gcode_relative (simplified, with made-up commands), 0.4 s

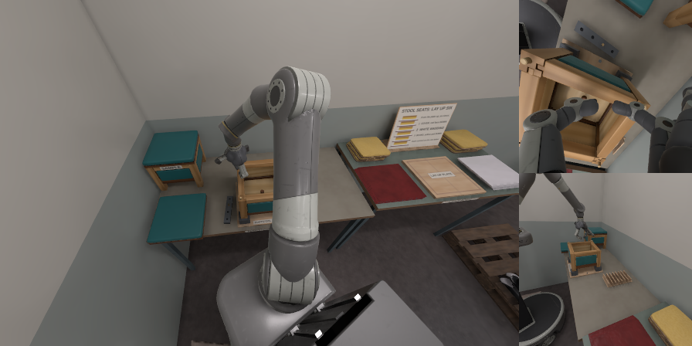R 588 -117 273, 6 -5 -100, 100 -2 6, 20, tips 0 -23 158, 30 124 157, 0 21 160, -30 125 157. Base. Head -32 49. Camera 6 116 969, 56 -34 -75, -52 -85 0

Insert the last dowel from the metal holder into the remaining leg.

G91 G1 X2.3 Y77.2 Z-65.6 A2.0 B-0.3 C-0.2 S20.7
